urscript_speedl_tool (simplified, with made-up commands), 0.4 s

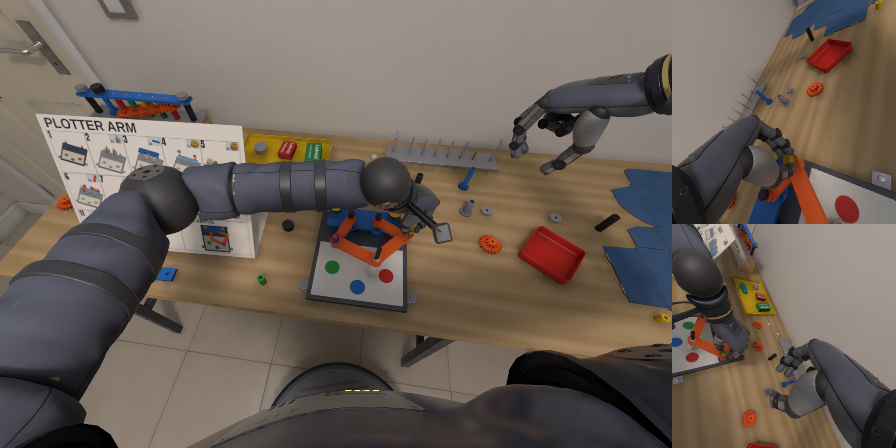R 299 283 313, 1 100 0, -54 0 84, 30, tips 16 24 124, 24 69 126, 7 70 125, -10 40 66, -22 39 59. L 162 488 320, -1 100 0, -79 -1 -61, 9, tips 15 -33 125, 23 -56 125, 6 -58 126, -11 -43 56, -22 -42 51. Base. Camera 1392, 0 83 56, 100 0 0

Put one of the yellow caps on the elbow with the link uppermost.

right: speedl(in_tool([0.000, 0.000, 0.000, 0.00, 0.00, 0.00]), a=5)
right: rq_move(175)
right: set_thumb([0.000, 0.000, 0.000])
right: set_index([0.000, 0.000, 0.000])
right: set_middle([0.000, 0.000, 0.000])
right: set_ring([0.000, 0.000, 0.000])
right: set_little([0.000, 0.000, 0.000])
left: speedl(in_tool([-0.002, 0.002, 0.004, 0.00, 0.00, 0.00]), a=5)
left: rq_move(255)
left: set_thumb([0.000, 0.000, 0.000])
left: set_index([0.000, 0.000, 0.000])
left: set_middle([0.000, 0.000, 0.000])
left: set_ring([0.000, 0.000, 0.000])
left: set_little([0.000, 0.000, 0.000])
set_base([0.000, 0.000, 0.000])
